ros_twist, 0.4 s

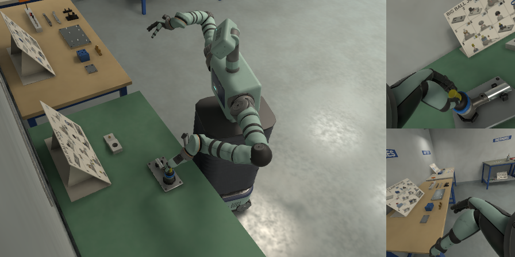R 358 -459 1148, 78 9 -62, 1 -99 -13, 81, tips 13 -10 103, 18 89 104, 3 90 105. L 447 319 929, 14 -23 -96, -91 -41 -4, 13, tips 12 -26 104, 20 -51 105, 6 -52 106. Base. Camera 717 1206 2235, -25 -62 -74, -95 30 8

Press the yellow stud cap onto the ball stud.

right_twist: {linear: {x: -0.001, y: -0.001, z: 0.000}, angular: {x: 0.00, y: 0.00, z: 0.00}}
right_gripper: {position: 0.081}
right_thumb: {thumb_x: 0.000, thumb_y: 0.000, thumb_z: 0.000}
right_index: {index_x: 0.000, index_y: 0.000, index_z: 0.000}
right_middle: {middle_x: 0.000, middle_y: 0.000, middle_z: 0.000}
left_twist: {linear: {x: 0.000, y: 0.000, z: -0.015}, angular: {x: 0.00, y: 0.00, z: 0.00}}
left_gripper: {position: 0.000}
left_thumb: {thumb_x: 0.004, thumb_y: -0.013, thumb_z: -0.005}
left_index: {index_x: 0.000, index_y: 0.006, index_z: -0.003}
left_middle: {middle_x: -0.001, middle_y: 0.006, middle_z: -0.004}
cmd_vel: {linear: {x: 0.000, y: 0.000}, angular: {z: 0.000}}
